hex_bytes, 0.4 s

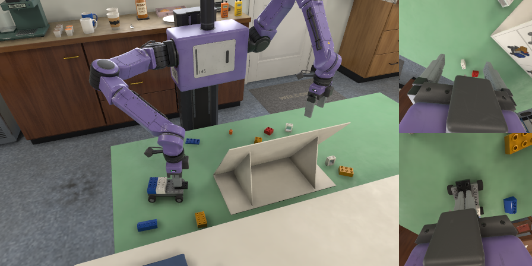R -103 726 648, 1 100 1, -1 1 -100, 6. L 463 625 944, 0 100 -1, -73 0 -69, 94. Base. Camera 787, -2 62 79, 100 3 0

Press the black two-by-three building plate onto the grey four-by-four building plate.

7FE7FB7A77F57FB800EA8800800800800800800000800800800
